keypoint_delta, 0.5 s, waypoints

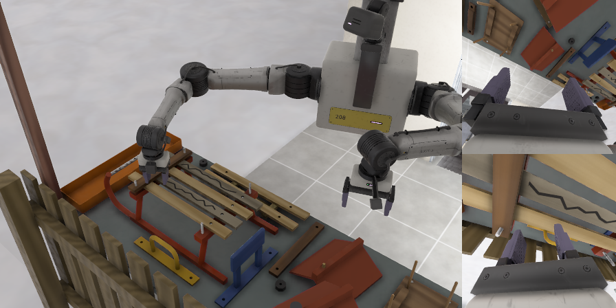R -276 1077 1250, 0 100 -1, 99 0 -14, 52. L 330 862 889, 0 100 0, -95 0 32, 94. Base. Camera 1298, -1 62 79, 100 2 0

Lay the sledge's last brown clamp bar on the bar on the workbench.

R499485607516499538483499466 L500500500 B500500500
